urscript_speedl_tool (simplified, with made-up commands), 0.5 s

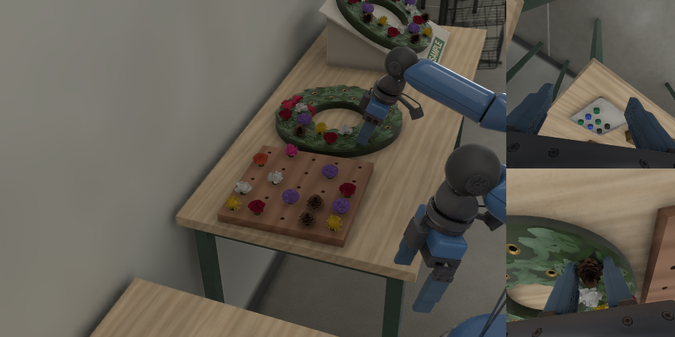R 223 833 1277, -32 94 13, -39 0 -92, 33. L 209 731 682, -30 95 -2, 8 0 -100, 94. Base. Camera 1618, -4 58 81, 100 7 0

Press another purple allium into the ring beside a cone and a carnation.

right: speedl(in_tool([-0.031, 0.033, -0.065, 0.00, 0.00, 0.00]), a=5)
right: rq_move(131)
left: speedl(in_tool([0.000, 0.000, 0.000, 0.00, 0.00, 0.00]), a=5)
left: rq_move(0)
set_base([0.000, 0.000, 0.000])
